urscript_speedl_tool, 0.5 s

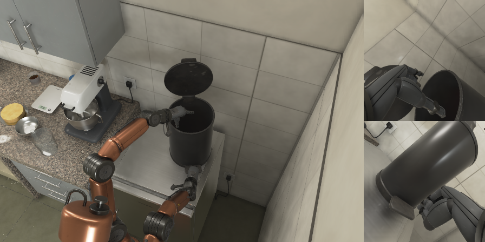R 40 1551 850, 13 86 49, 22 -51 83, 0, tips 18 37 68, 14 41 105, 5 37 63, -9 34 56. L -2 1223 953, 34 91 24, -74 42 -53, 60, tips 13 11 103, 13 -88 104, 5 -37 62, -8 -34 55. Camera 1654, -1 79 61, 100 1 0

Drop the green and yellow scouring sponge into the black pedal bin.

speedl(in_tool([-0.006, -0.035, -0.065, 0.00, 0.00, 0.00]), a=5) # right
rq_move(255) # right
set_thumb([0.000, 0.000, 0.000]) # right
set_index([0.001, -0.005, -0.001]) # right
set_middle([0.000, 0.000, 0.000]) # right
set_ring([0.000, 0.000, 0.000]) # right
speedl(in_tool([0.066, 0.064, -0.042, 0.00, 0.00, 0.00]), a=5) # left
rq_move(64) # left
set_thumb([0.000, 0.000, 0.000]) # left
set_index([0.000, 0.000, 0.000]) # left
set_middle([0.000, 0.000, 0.000]) # left
set_ring([0.000, 0.000, 0.000]) # left
